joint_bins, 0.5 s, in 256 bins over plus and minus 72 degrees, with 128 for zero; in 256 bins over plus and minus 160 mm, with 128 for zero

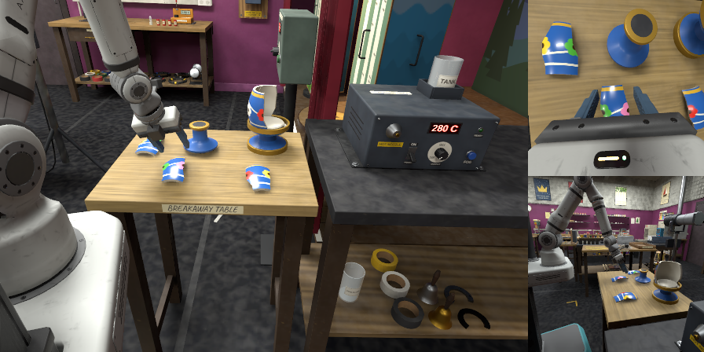R joints 25 28 133 -139 13 127, 482 -228 64, 36 -32 -87, -29 -93 22, 63. Torso joints 544. Camera -360 -228 465, 82 -26 -52, -28 -96 4

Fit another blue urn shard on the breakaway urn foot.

128 139 125 111 134 145 146 128
